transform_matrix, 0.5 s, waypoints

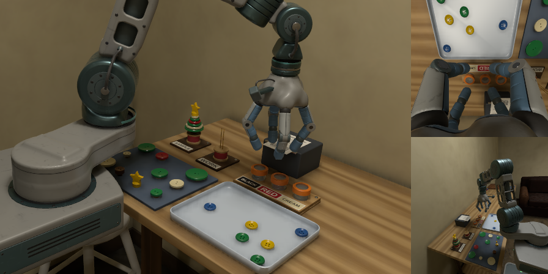R 481 -222 158, 1 0 -100, 69 73 0, 60, tips 0 -39 158, 39 0 157, 0 40 157, -40 0 157. Base. Camera -289 -740 560, 66 63 -40, 71 -70 6
matrix: -0.725 0.688 0.010 0.481 0.688 0.725 -0.004 -0.222 -0.010 0.004 -1.000 0.158; gripper: 0.060; thumb: 0.000 -0.039 0.158; index: 0.039 0.000 0.157; middle: 0.000 0.040 0.157; ring: -0.040 0.000 0.157
base: 0.000 0.000 0.000

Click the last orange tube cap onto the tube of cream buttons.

matrix: -0.726 0.688 0.001 0.465 0.688 0.726 0.000 -0.214 -0.001 0.000 -1.000 0.156; thumb: 0.000 -0.040 0.158; index: 0.040 0.000 0.157
